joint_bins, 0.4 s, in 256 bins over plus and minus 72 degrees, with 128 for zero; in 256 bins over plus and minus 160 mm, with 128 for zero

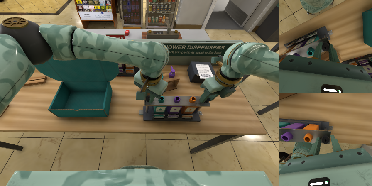R joints 74 64 -74 123 114 -111 -102, 400 -281 943, 1 0 -100, 27 -96 0, 34. L joints 98 6 -101 97 118 -94 83, 402 -37 942, 0 0 -100, 60 80 0, 22. Torso joints 328. Base. Head 0 55. Camera 142 0 1353, 57 0 -82, 0 -100 0

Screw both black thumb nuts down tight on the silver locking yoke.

129 128 127 128 128 128 134 1 127 128 129 128 128 127 123 0 128 128 128 128 128 128
